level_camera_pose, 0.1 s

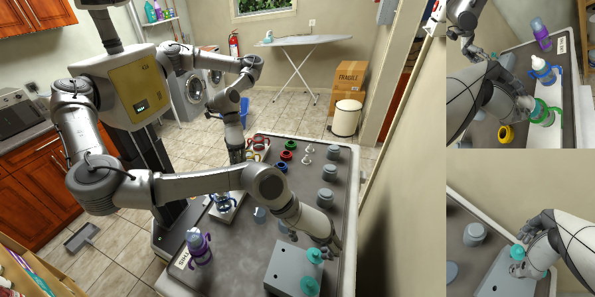R 138 524 266, -1 100 2, 92 1 -40, 52, tips 13 16 134, 25 85 135, 6 85 135, -11 86 132. L -35 504 582, 0 100 0, -12 0 99, 21, tips 15 -31 134, 25 -69 136, 7 -68 135, -11 -62 132. Base. Camera 658, -10 60 80, 99 16 0
R535631316499600502592501460052t500500500i500500500m500500500r500500500 L491626396500600500488500599021t500500500i500500500m500500500r500500500 B500500500

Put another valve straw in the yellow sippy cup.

R538632311500600500588500453052 L491626396499600500488500599006t500494499i499505499
